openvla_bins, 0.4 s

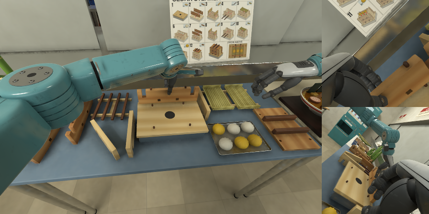R 338 -46 457, -40 62 67, -91 -35 -22, 23, tips 15 28 124, 24 66 125, 6 66 125. L 33 -72 572, 0 69 72, 9 72 -69, 11, tips 15 -34 124, 24 -59 126, 7 -60 125. Base. Head -5 45. Camera 496, 0 -71 -70

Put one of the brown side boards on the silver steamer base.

128 128 128 128 128 128 60 128 128 128 128 128 128 128 128 128 129 130 130 126 124 127 0 128 128 128 128 128 128 128 128 128 128 128 128 128 128
